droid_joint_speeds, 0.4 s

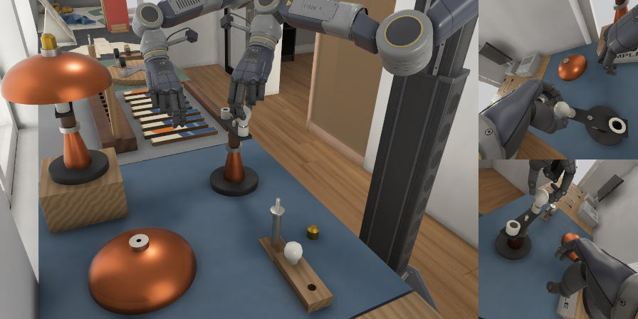R joints 62 61 -84 55 100 -73 -87, 504 -354 964, 0 -1 -100, 31 95 -1, 55, tips 15 12 124, 24 81 125, 7 81 125, -10 40 66, -21 39 60. L joints -37 53 -55 58 4 -101 98, 422 -190 1010, 1 0 -100, -93 -37 -1, 34, tips 15 -22 125, 24 -71 125, 6 -72 126, -10 -40 66, -21 -39 60. Torso joints 751. Base. Camera 977 381 1348, -59 -63 -51, -73 69 0

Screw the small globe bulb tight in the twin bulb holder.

[0.00, 0.00, 0.00, 0.00, 0.00, 0.00, 0.00, 0.43, 0.000, 0.000, 0.000, 0.000, 0.000, 0.000, 0.000, 0.000, 0.000, 0.000, 0.000, 0.000, 0.000, 0.000, 0.000, -0.16, 0.09, 0.13, -0.27, 0.02, -0.11, 0.27, 0.85, -0.001, -0.009, 0.000, -0.002, 0.004, -0.002, 0.000, 0.006, -0.002, 0.000, 0.000, 0.000, 0.000, 0.000, 0.000, 0.000, 0.000, 0.000, 0.000]
